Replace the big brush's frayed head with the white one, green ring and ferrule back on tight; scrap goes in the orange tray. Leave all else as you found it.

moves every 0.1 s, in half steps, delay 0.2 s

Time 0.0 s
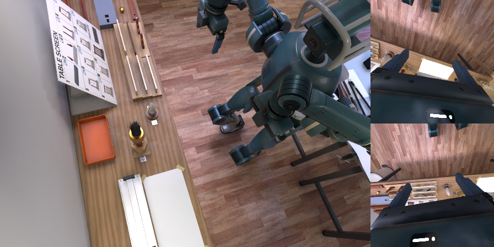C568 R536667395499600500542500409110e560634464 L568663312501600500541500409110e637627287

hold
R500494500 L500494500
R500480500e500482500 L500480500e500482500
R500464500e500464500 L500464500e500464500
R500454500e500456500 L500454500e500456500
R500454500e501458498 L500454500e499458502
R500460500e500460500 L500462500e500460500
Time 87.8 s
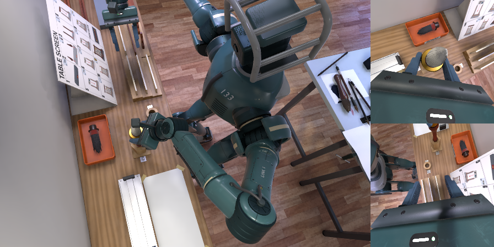C568 R466679390517579441404500472061e502662477 L476704320443579523538500593051e546633250

L501500503500562500500
L504502502499562502500
L504502502499568502500
L504502502497574501500
L504502502497580501500
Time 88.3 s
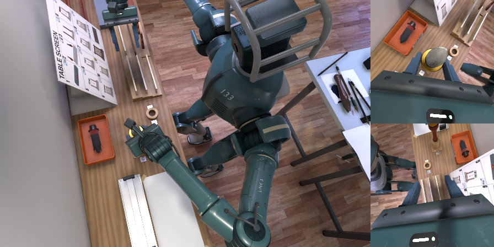C568 R466679390517579441404500472061e502662477 L477704320466579551583499556051e548648240

L504502502497592501500
L504504500497604501500
L504504500499608502500e412520563
L505504498499606502500
L505504498499594502500
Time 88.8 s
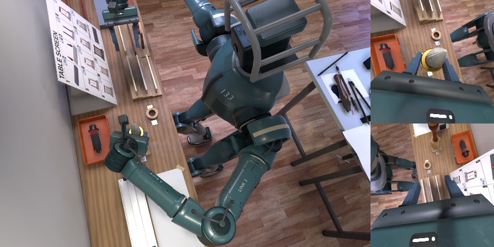C568 R466679390517579441404500472061e502662477 L478704321524579557592499462051e528662248

L503504499499580502500
L503502499500558500500
L501502498500536500517e477494536
L500502500499518502500
L500502500
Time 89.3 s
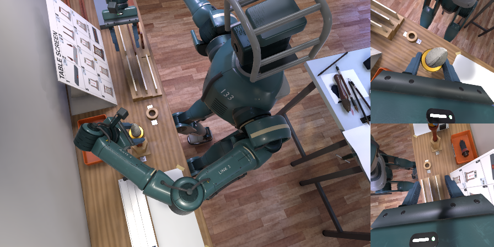C568 R466679390517579441404500472061e502662477 L479704320553578532552500415052e515664263

hold
hold
hold
L499500502500488500500
L499500502500474500500
L500500500500454500500
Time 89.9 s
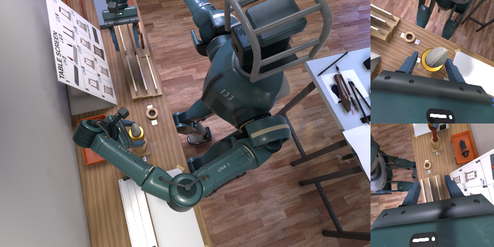C568 R466679390517579441404500472061e502662477 L479704320554579530549500413068e514663264

L497500501500434500500
L495500502500414500500
L495500502501400503500e584484422
L495498502501392503500
L496498500502392501500
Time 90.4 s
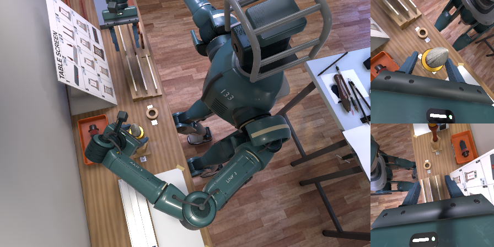C568 R466679390517579441404500472061e502662477 L478704321533579552585499448068e524663252

L494498500502404501500e573464465
L494498500502414501500
L496498498502422501500
L498498499503432499500e528430516
L498498499503440499500
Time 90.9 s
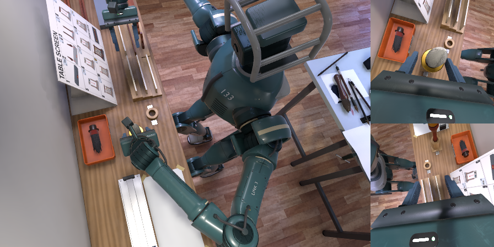C568 R466679390517579441404500472061e502662477 L476704321471579554589501546068e547651239

L496500498500442500500
L497500497500440500500
L499500497501440498500e482470529
L499500497501440498500e466506514
L496500494502438501500e456512519
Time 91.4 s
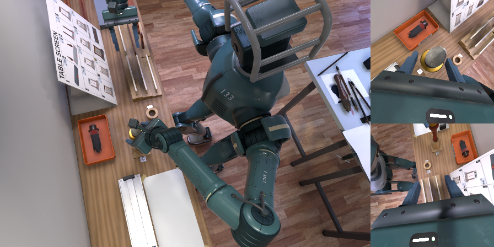C568 R466679390517579441404500472061e502662477 L476704320448579533554501584068e549635247

L498500495502426501500
L499500497502410501500
L500500496500400500500e431456610
L500500494501392498500
L502500494502390501500e442482615
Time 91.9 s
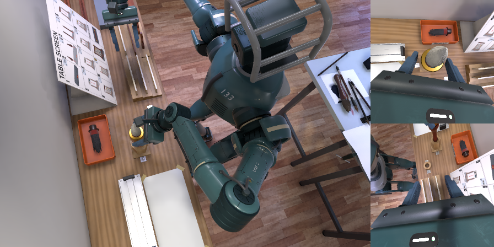C568 R467679390517579441404500472061e502662477 L476704319439579493488500599068e536632258

L504500495502390501500
L506500496500390500500
L508502497500390500500
L505502498500390500500e465526559
L505500498500392500500e477518556
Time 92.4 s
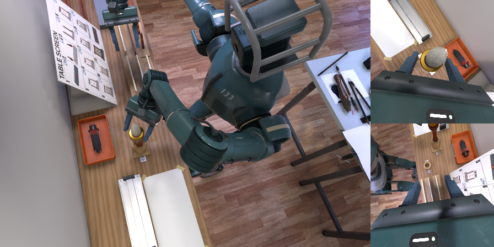C568 R466679390517579441404500472061e502662477 L477704318482579441404500529068e518631291

L506500500500402500500
L504498502502416501500
L502500501502436501500
L502502501500458500500e497504512
L502500501500478500460e504490521
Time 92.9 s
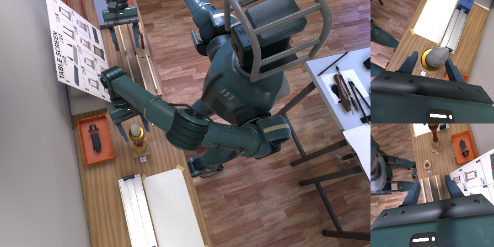C568 R466679390517579441404500472061e502662477 L478704318536579450419500441068e512637298

L499498502499492502460
L500500500500498500460
L498500499500500500460
L498500499500500500490
L500500500500500500490
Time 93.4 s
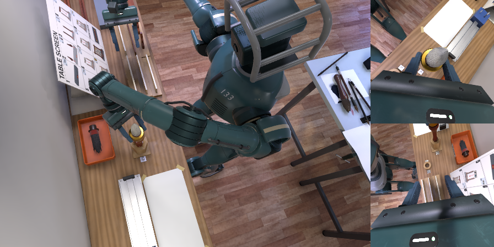C568 R466679390517579441404500472061e502662477 L478704318544579456429500429051e513636301

L500500500500502500490
hold
hold
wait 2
L498500499500512500500
L499500497500526500500
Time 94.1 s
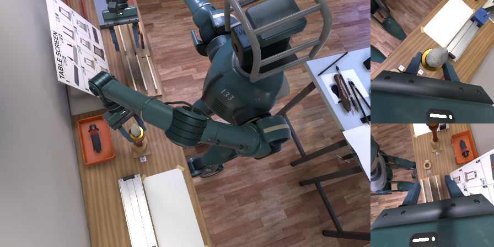C568 R466679390517579441404500472061e502662477 L478704318543578456429500430051e513636301

L499500497499546502500
L496500498500566500500
L494500498500586500500
L494500498500600500500
L492500499500606500500
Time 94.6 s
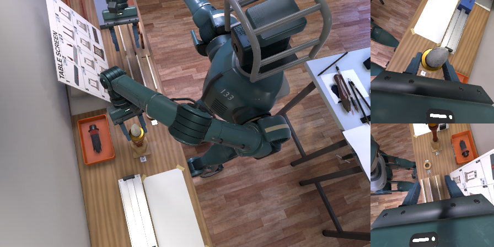C568 R467679390517579441404500472061e502662477 L478704318521579442406500466051e517630301

L493500501500608500500
L493500501499608502500
L492500503499608502500
L494500504500608500500e551494402
L495500507500608500500
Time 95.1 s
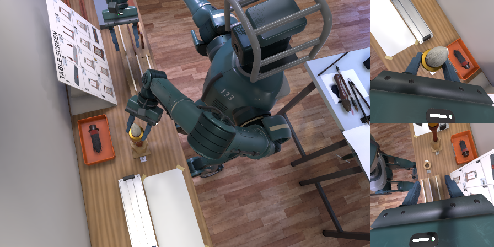C568 R467679390517579441404500472061e502662477 L477704318466579449417500556051e526622289

L495500507500604500500
L498502506500600500500e559544388
L500500504500586500500
L500500504499570502500
L500502504497564501500
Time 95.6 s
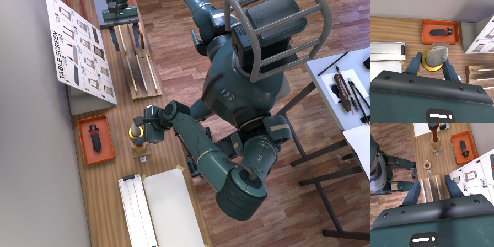C568 R467679390517579441404500472061e502662477 L476704319439579502504500600051e542627258

L500502504497562501500
L499502502500560500500
L499502502500560500500
L502502501497560501500
L502502501497564501500
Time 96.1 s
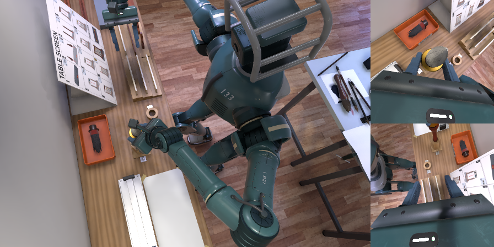C568 R467679390517579441404500472061e502662477 L476704320452579538562499579051e549639244

L502504501497572501500
L502504501497578501500
L504504502497590503500
L504504500497602503500
L504504500499608502500e410522561
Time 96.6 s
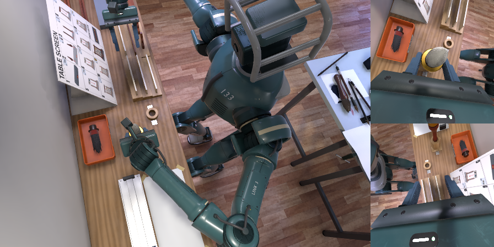C568 R467679390517579441404500472061e502662477 L477704321491579561599499516051e539658241

L505504498499608502500
L505504498499598502500
L503504497499584502500
L503504499499562502500
L501504498499540502517
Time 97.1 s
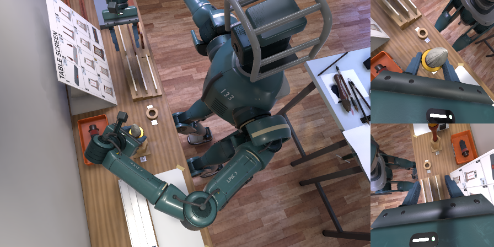C568 R466679390517579441404500472061e502662477 L478704320541578546575500434051e521662256

L500504500499522502500
L500504500
hold
hold
hold
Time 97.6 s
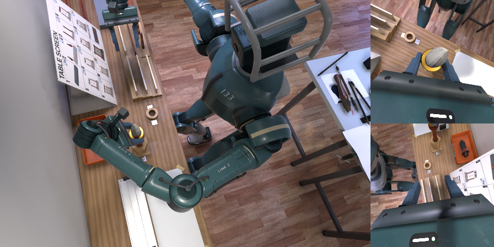C568 R467679390517579441404500472061e502662477 L479704320554579530548500412051e514663265

hold
hold
hold
hold
L500500500500490500500e505492493
L499500502500474500500
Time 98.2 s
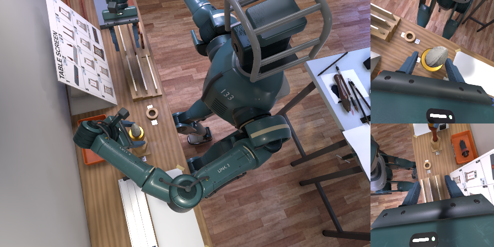C568 R466679390517579441404500472061e502662477 L479705320554579530548500412068e514664264

L499500502500454500500
L497500503500434500500
L497500503500414500500
L495498502500400500500e584486422
L496498500499392502500
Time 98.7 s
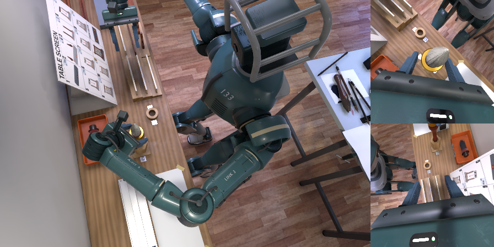C568 R466679390517579441404500472061e502662477 L478705321532579552586500448068e524663251

L494498500501392503500e589466446
L496498500502404501500
L496498500502416501500
L496500500502424501500
L496498498502432501500e527428520
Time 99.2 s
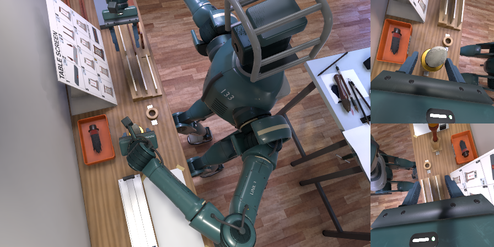C568 R467679390517579441404500472061e502662477 L477705321480580557595500532068e543655240

L496498498502438501500
L498498499501442498500e508420544
L499500497501442498500e497436544
L497500497500440500500e483472530
L497500497502440501500e467502517
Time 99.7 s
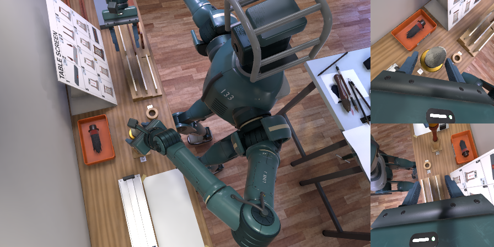C568 R466679390517579441404500472061e502662477 L476705320448579532554501584068e549634248

L497500497502438501500e455516516
L498500495500424500500e432516535
L498500495501404498500
L500500496502392501500
L502500494501388503500e430470618
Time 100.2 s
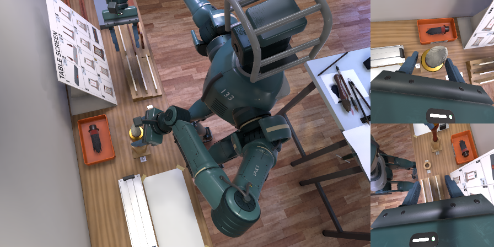C568 R466679390517579441404500472061e502662477 L476705319440579491487501599068e534634258

L503500493500388500500
L505500493500390500500e456490607
L508502497500390500500e464500593
L507500499500390500500
L507500499500392500500e474516565
